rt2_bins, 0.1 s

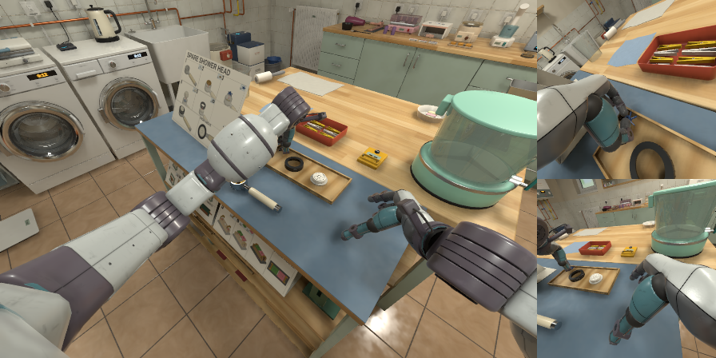R 614 -46 80, 19 61 -77, 95 -30 0, 85, tips 21 -14 152, 22 129 153, 9 54 93. L 866 256 19, 0 0 -100, -80 -60 0, 0, tips 24 -42 133, 27 -69 136, 9 -54 86. Base. Head 24 44. Camera 233 33 514, 65 29 -70, 40 -91 0

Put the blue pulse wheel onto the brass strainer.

0 128 128 128 128 128 128 72 128 128 128 128 128 128 128 128 128 128 128 135 128 128 128 255 128 128 128 128 128 128 128 128 128 128 128 128 128 128
